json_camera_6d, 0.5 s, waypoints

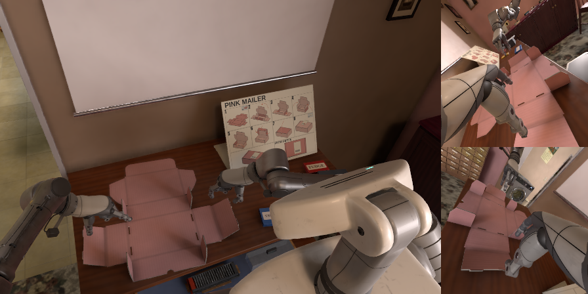R 13 176 1106, -22 70 68, -97 -25 -7, 41, tips 13 13 131, 15 93 133, 6 47 80, -10 44 71. L -342 244 1003, 9 68 73, -91 35 -21, 74, tips 9 11 133, 16 -112 134, 6 -47 80, -11 -43 71. Base. Camera 1745, 6 -73 -68
{"right": {"position": [0.013, 0.176, 1.106], "rotation": [-0.123, 0.674, -0.729, -0.967, -0.247, -0.066], "gripper": 0.041, "thumb": [0.013, 0.013, 0.131], "index": [0.015, 0.093, 0.133], "middle": [0.006, 0.047, 0.080], "ring": [-0.010, 0.044, 0.071]}, "left": {"position": [-0.342, 0.244, 1.003], "rotation": [0.401, 0.647, -0.649, -0.912, 0.353, -0.211], "gripper": 0.074, "thumb": [0.009, 0.011, 0.133], "index": [0.016, -0.112, 0.134], "middle": [0.006, -0.047, 0.080], "ring": [-0.011, -0.043, 0.071]}, "base": [0.000, 0.000, 0.000]}

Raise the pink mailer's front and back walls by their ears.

{"right": {"position": [0.013, 0.176, 1.106], "rotation": [-0.123, 0.673, -0.729, -0.967, -0.247, -0.065], "gripper": 0.073, "thumb": [0.009, -0.009, 0.133], "index": [0.016, 0.113, 0.134], "middle": [0.006, 0.047, 0.080], "ring": [-0.010, 0.044, 0.071]}, "left": {"position": [-0.342, 0.244, 1.003], "rotation": [0.401, 0.647, -0.649, -0.912, 0.353, -0.211], "gripper": 0.074, "thumb": [0.008, 0.011, 0.133], "index": [0.016, -0.112, 0.134], "middle": [0.006, -0.047, 0.080], "ring": [-0.011, -0.043, 0.071]}, "base": [0.000, 0.000, 0.000]}
